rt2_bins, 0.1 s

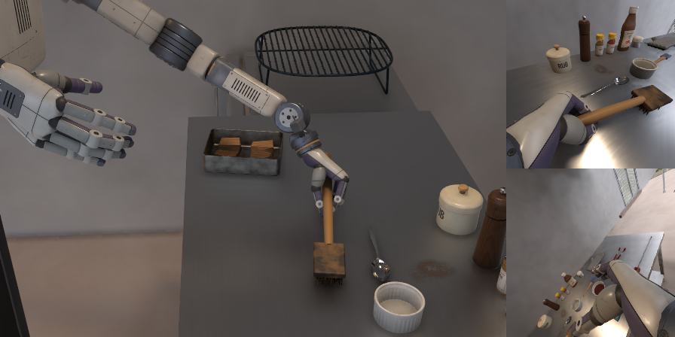R 501 -330 496, 61 68 -40, 71 -70 -12, 96, tips 15 -12 123, 21 106 124, 4 106 125, -13 107 122, -28 104 102. L 709 173 32, 0 -58 -82, -99 -11 8, 0, tips 16 -44 122, 21 -51 124, 5 -42 122, -13 -47 122, -27 -49 108. Base. Camera 891 -1011 883, -24 81 -53, 96 28 0

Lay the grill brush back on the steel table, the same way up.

0 128 128 128 128 128 128 0 128 128 128 128 128 128 128 128 128 128 128 128 128 128 128 128 128 127 128 128 128 255 128 128 128 128 128 128 128 128 128 128 128 128 128 128 128 128 128 128
